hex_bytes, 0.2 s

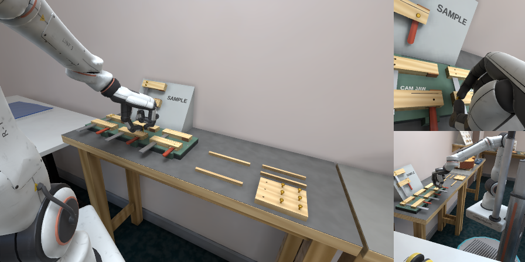R -186 321 665, 10 99 5, 85 -11 52, 0, tips 25 55 154, 26 79 156, 10 63 89, -14 61 79, -32 60 72. Base. Camera 392, 3 42 91, 100 -6 0

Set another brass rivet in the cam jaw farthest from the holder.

9FD6F47F2800800800FFF800800800800800800800800800800800800800800800800800800
